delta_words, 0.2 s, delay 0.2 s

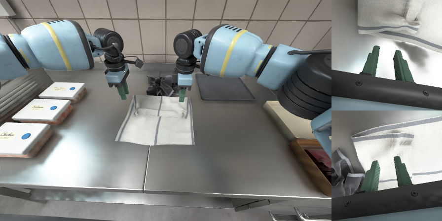R 67 332 406, -1 100 0, -4 0 -100, 28. L -180 333 422, 1 100 -1, -5 -1 -100, 28. Base. Head 3 46. Camera 406, 0 72 70, 100 0 0

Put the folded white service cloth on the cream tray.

R near 1 L up 1 near 1 B555484486
